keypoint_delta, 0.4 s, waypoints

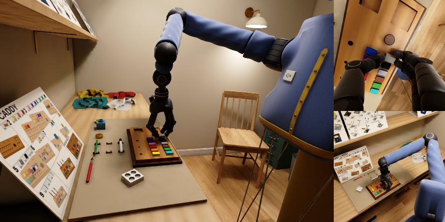R 0 364 831, 4 99 14, 81 -12 57, 22, tips 0 -23 176, 15 20 177, -15 24 179. Base. Camera 1237, 2 30 96, 100 -8 0

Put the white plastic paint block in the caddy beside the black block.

R501507497503499502496500496t500502500i500501500m500497499 B500500499
